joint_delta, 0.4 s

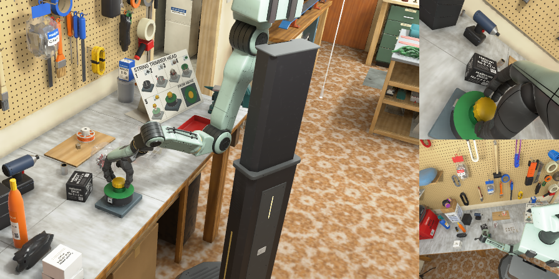R joints -98 11 107 -36 -103 61, 126 498 109, -1 1 -100, 92 40 0, 52, tips 19 20 149, 31 92 150, 8 91 150, -13 49 79. Torso joints 840. Base. Camera -1136 1157 1128, 66 -56 -50, -60 -80 10

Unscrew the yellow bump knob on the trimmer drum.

R488536450466433598487t500508500i500493500m500494500r500500499 B500500500
